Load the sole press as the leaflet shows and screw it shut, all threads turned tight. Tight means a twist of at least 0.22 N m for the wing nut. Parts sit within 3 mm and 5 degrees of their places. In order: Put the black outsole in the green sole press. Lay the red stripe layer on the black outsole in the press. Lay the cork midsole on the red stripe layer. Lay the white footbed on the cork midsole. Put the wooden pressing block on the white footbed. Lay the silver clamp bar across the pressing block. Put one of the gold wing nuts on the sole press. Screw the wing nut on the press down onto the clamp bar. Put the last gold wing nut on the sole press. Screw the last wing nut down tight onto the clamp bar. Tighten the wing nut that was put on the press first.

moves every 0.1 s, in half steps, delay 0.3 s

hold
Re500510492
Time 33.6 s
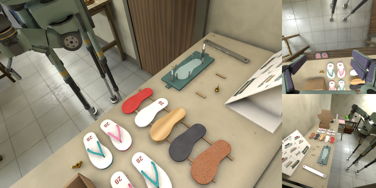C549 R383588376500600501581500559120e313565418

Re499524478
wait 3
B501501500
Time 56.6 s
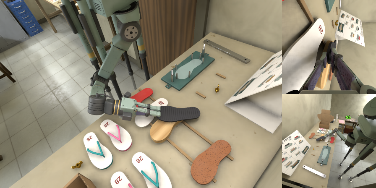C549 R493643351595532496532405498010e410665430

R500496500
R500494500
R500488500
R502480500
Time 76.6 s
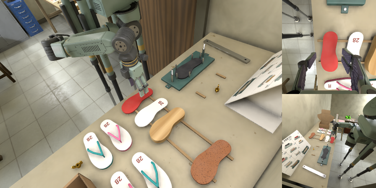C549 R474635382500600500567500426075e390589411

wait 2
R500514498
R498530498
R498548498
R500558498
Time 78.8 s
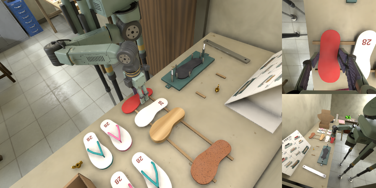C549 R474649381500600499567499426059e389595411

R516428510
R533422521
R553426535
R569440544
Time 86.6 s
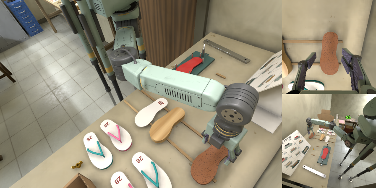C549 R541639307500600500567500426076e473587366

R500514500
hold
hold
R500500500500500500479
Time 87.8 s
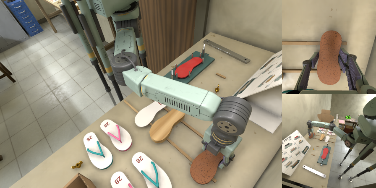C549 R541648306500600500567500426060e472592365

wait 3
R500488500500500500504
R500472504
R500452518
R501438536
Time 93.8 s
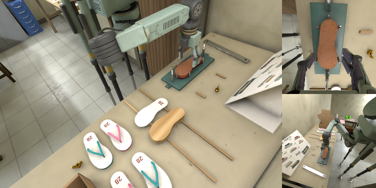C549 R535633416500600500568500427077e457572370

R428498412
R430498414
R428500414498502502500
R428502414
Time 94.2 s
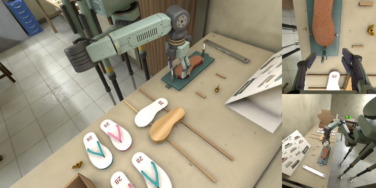C549 R520632397501600500568500426077e432579375

R430502416e441492546
R436506420e451484543
R442510429e465500531
R459514449
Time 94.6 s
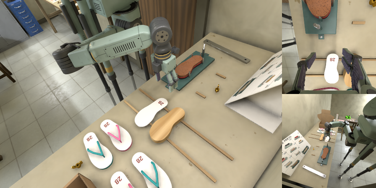C549 R504631379500600500567500426077e415586384

R477516473
R492510488
hold
R500500500500502500500
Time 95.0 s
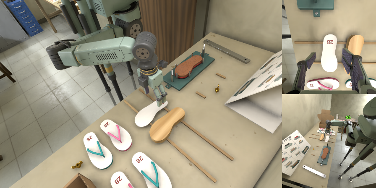C549 R492633364500600500567500426077e406586391

hold
hold
hold
hold
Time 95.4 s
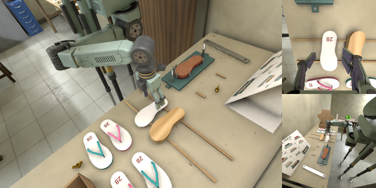C549 R491634362500600500567500425077e406586391

R502508502
R500520502
R500536502
R500546500
R500546500
R498538500
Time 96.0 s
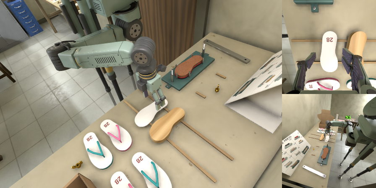C549 R491636363500600500566500425077e406587391

R500528502
R500520502
hold
R500502498
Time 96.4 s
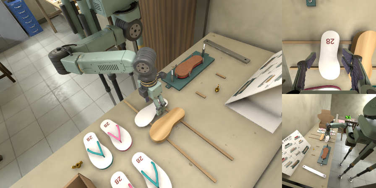C549 R491646363500600500566500425077e405592391

R500500500500500500478
R500500500
hold
hold
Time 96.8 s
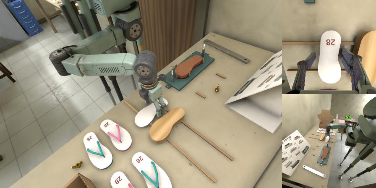C549 R491649363500600500566500425077e405593391

hold
hold
hold
R500500500500500500492
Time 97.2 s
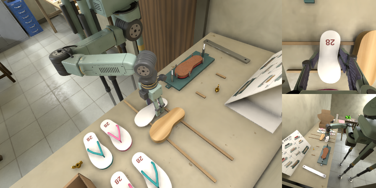C549 R491649363500600500566500425061e405593391

hold
hold
hold
hold
R500488500
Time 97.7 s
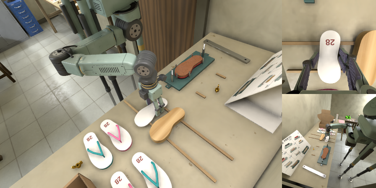C549 R491649363500600500566500425060e405593391

R506472504
R524452515
R547442531
R569446544
R583456554
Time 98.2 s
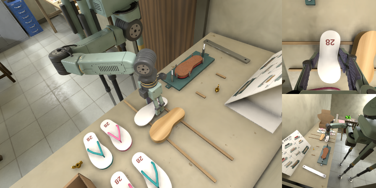C549 R491646363500600500566500425060e405592391

R586466560
R586470564
R582470568
R576470574
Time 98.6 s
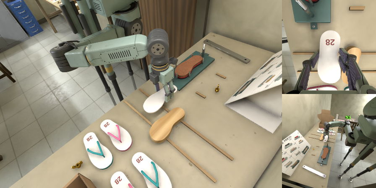C549 R505634372500600500566500425060e416583383

R568470582
R562470590
R554472595
R548476597e582482486
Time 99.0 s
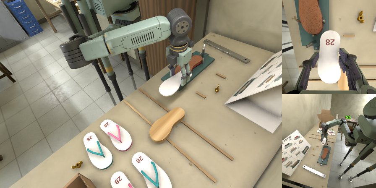C549 R523628387500600499566500425060e434575376

R543490599e592502484
R540510597
R532540575e580518486
R519562548e560546480
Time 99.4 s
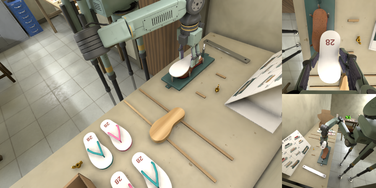C549 R535621407500600499566499425060e452567373

R511560524e532544483
R502540508
R500516500
hold
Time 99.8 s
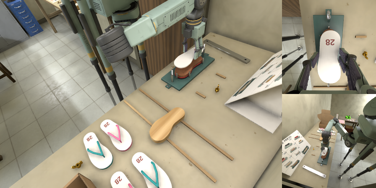C549 R542629424500600499566500425060e470571370

hold
R500500500
hold
hold
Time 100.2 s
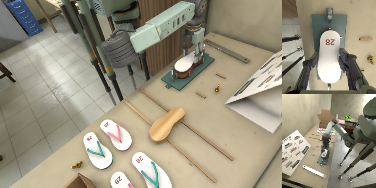C549 R542634425500600500566500425060e471574369

hold
R500506500
R500514500
R500522500
R500526500
R500522500
R500514500
R500506500
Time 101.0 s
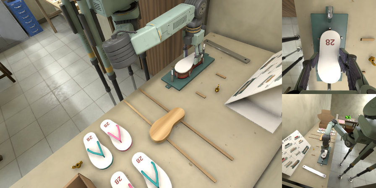C549 R542637425500600500566500425060e472575368

R500502500500500500517
hold
hold
hold
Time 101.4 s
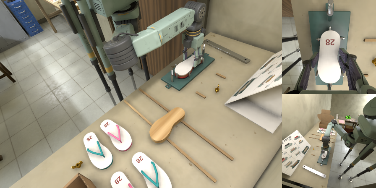C549 R542641425500600500566500425060e472577368

hold
hold
hold
hold
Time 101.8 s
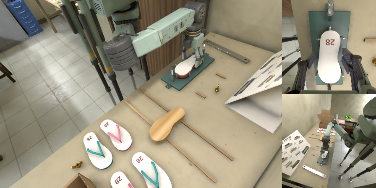C549 R542641425500600500566500425077e472577368

R500490496
R500480488
R495478460
R490480430
R488484410
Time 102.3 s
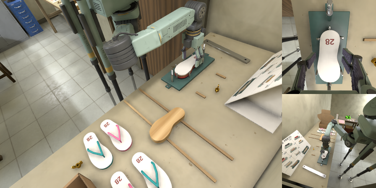C549 R542639424500600500566500425077e472577368

R487488398
R483490394
R479492396
R475492399
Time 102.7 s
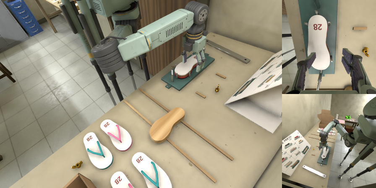C549 R540635408500600500566500425077e461578368

R469492399
R462492403
R454492405
R446492411
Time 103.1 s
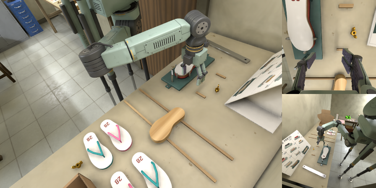C549 R536633386500600501566500425077e448582369

R442494413
R438494418
R436496420
R438500424
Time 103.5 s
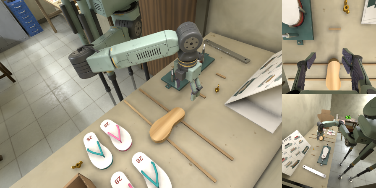C549 R525632365500600501566500425077e437584372

R448506435e470482519
R465512457e482478514
R481512476
R494510492
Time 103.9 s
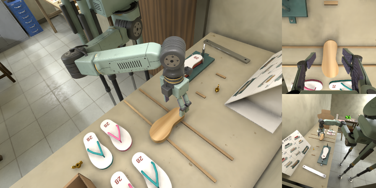C549 R511631348501600501566500425077e427586376

R498504498
hold
hold
hold
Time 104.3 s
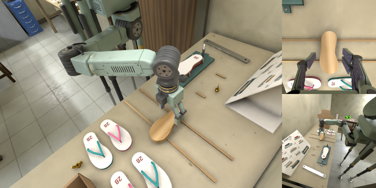C549 R508634344500600500566500425077e424584378

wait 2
R500514502500496500500
R498530502500494500500
R496548500
R496558500
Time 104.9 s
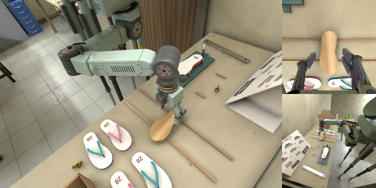C549 R507634344500600500566500425077e424584378

R500550500
R500532502
R500514502
R500504500
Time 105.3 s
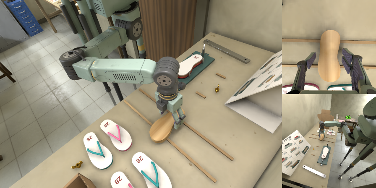C549 R507644344500600500568500427077e423589378

hold
R500500500500500500476
R500500500
hold
hold
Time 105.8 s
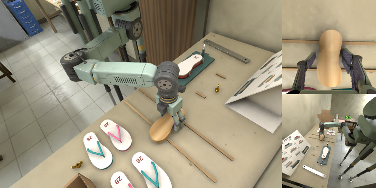C549 R507647344500600500568500427077e423591377

hold
hold
hold
hold
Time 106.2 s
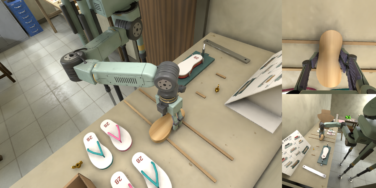C549 R507647344500600500568500427061e423591377

R500500500500500500490
hold
hold
hold
hold
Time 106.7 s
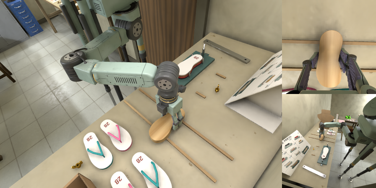C549 R507647344500600500568500427060e423591377

R500486500
R502470504
R513448520
R527436539
R544444561
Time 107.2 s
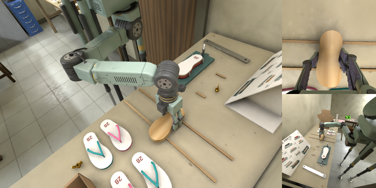C549 R507646344500600500568500427060e423591377

R554460579
R560476588
R560488590
R564492594
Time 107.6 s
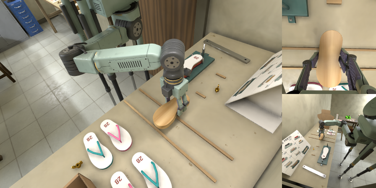C549 R514634354500600500568500427060e426584377

R564494594502502500500
R560496592
R556496597
R550496597
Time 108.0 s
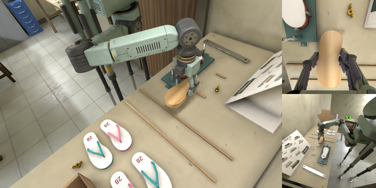C549 R528631374500600500568500427060e436579374

R545496601
R533496603
R519496608500502498500
R505500602e556500497
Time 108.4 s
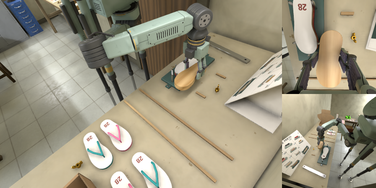C549 R540630396499600500567500426060e451574371

R494506588502500500500e552522491
R493514558e536520493
R497518530e520510497
R498512512
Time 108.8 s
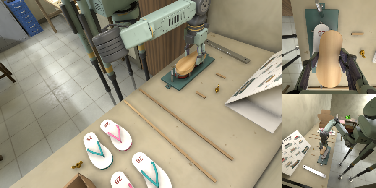C549 R543630418500600499567499425060e465570370

hold
R500498500
hold
hold
